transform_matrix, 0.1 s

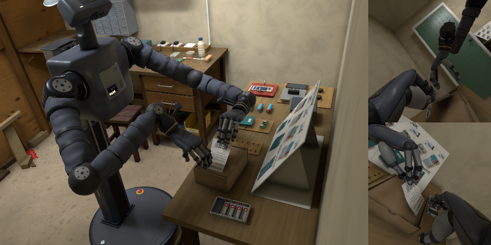R 520 -132 112, 18 -2 -98, 97 -13 18, 76, tips 15 1 124, 21 92 125, 4 92 125, -13 93 121, -27 94 107. L 576 -35 142, -9 -72 -69, 9 68 -73, 0, tips 15 -39 124, 21 -49 125, 4 -52 125, -13 -48 121, -27 -49 110. Base. Camera 877 -850 780, -40 74 -53, 91 41 -12
right matrix: 0.136 0.975 0.177 0.520 0.991 -0.134 -0.020 -0.132 0.004 0.178 -0.984 0.112; gripper: 0.076; thumb: 0.015 0.001 0.124; index: 0.021 0.092 0.125; middle: 0.004 0.092 0.125; ring: -0.013 0.093 0.121; little: -0.027 0.094 0.107
left matrix: -0.992 0.087 -0.092 0.576 0.126 0.680 -0.722 -0.035 0.000 -0.728 -0.685 0.142; gripper: 0.000; thumb: 0.015 -0.039 0.124; index: 0.021 -0.049 0.125; middle: 0.004 -0.052 0.125; ring: -0.013 -0.048 0.121; little: -0.027 -0.049 0.110
base: 0.000 0.000 0.000

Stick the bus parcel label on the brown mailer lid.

right matrix: 0.144 0.975 0.167 0.523 0.990 -0.141 -0.029 -0.100 -0.005 0.170 -0.985 0.104
left matrix: -0.992 0.087 -0.094 0.578 0.128 0.680 -0.722 -0.024 0.001 -0.728 -0.685 0.118; thumb: 0.015 -0.049 0.121; index: 0.020 -0.042 0.123; middle: 0.004 -0.049 0.123; ring: -0.012 -0.048 0.121
